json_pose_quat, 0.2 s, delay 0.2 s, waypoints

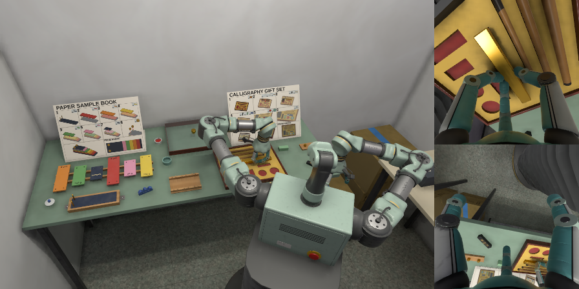R 371 -81 110, 0 0 -100, -32 95 0, 142, tips 0 -82 147, 71 41 147, -71 41 147. L 457 272 31, 1 8 -100, 82 58 5, 16, tips 0 23 147, 7 -10 143, -8 -10 142. Base. Camera -673 73 1159, 69 26 -67, 36 -93 1
{"right": {"position": [0.371, -0.081, 0.110], "rotation": [0.000, 0.162, -0.987, 0.000], "gripper": 0.142, "thumb": [0.000, -0.082, 0.147], "index": [0.071, 0.041, 0.147], "middle": [-0.071, 0.041, 0.147]}, "left": {"position": [0.457, 0.272, 0.031], "rotation": [0.015, -0.459, -0.888, -0.035], "gripper": 0.016, "thumb": [0.000, 0.023, 0.147], "index": [0.007, -0.010, 0.143], "middle": [-0.008, -0.010, 0.142]}, "base": [0.000, 0.000, 0.000]}

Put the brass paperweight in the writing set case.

{"left": {"position": [0.457, 0.271, 0.031], "rotation": [0.009, -0.459, -0.888, -0.033], "gripper": 0.024, "thumb": [0.000, 0.028, 0.147], "index": [0.012, -0.012, 0.143], "middle": [-0.012, -0.012, 0.143]}}
